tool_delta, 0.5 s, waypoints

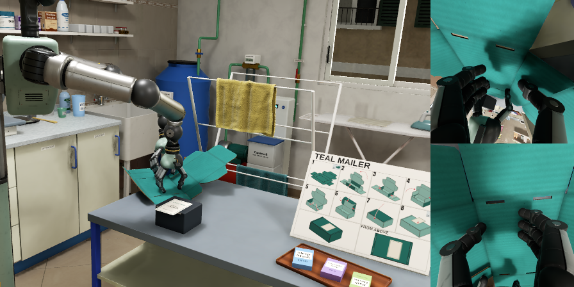R -152 619 1671, -1 100 0, -91 -1 -42, 56, tips 0 -38 145, 23 36 146, 0 36 146, -23 36 147. L -192 591 1804, 6 80 -59, 88 24 42, 55, tips 0 37 145, 23 -36 147, 0 -36 146, -23 -35 146. Base. Camera 639, 1 25 97, 100 -5 0

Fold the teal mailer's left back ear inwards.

R501501517503500500499t500502500i500496501m500501501r500503501 L528476457500500500501t500501500i500500500m500500500r500500500 B500500500
